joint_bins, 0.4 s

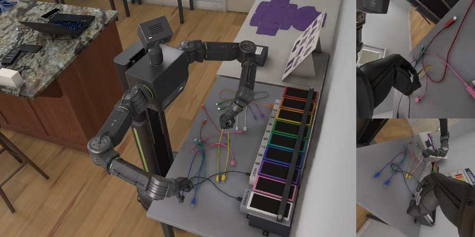R joints 112 78 -112 81 135 -80 -110, 479 -420 196, 34 7 -94, -21 98 0, 15, tips 14 20 90, 14 59 92, 5 36 63, -8 34 55, -18 33 50. L joints 78 44 -91 113 112 -57 -91, 399 40 88, 24 -29 -93, 77 64 0, 0, tips 15 -35 89, 17 -39 90, 6 -37 60, -8 -33 54, -18 -33 48. Torso joints 742. Base. Camera 984 -962 1370, -47 52 -71, 81 57 -11

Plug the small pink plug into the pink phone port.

128 128 128 128 128 128 128 48 128 128 128 128 128 128 128 128 128 128 128 128 128 128 128 128 128 128 128 128 128 128 0 128 126 127 129 129 127 128 128 125 128 128 126 129 128 126 128 128 128 128
